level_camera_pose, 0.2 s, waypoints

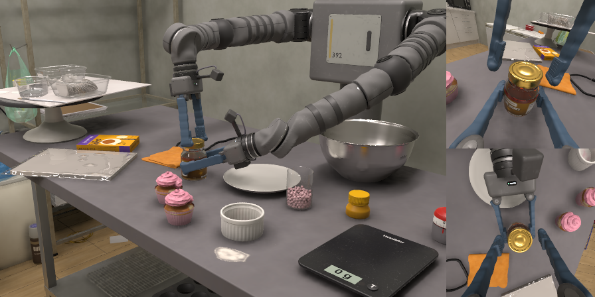R -77 353 1214, 11 98 -17, -34 -13 -93, 80. L -80 422 1215, -87 37 34, 36 0 93, 66. Camera 463, 0 30 95, 100 0 0
R481588553511598483466487407080 L480605554413537534536500593066

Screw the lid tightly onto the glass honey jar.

R480589553500600500501500400040 L480605554413537534536500593045
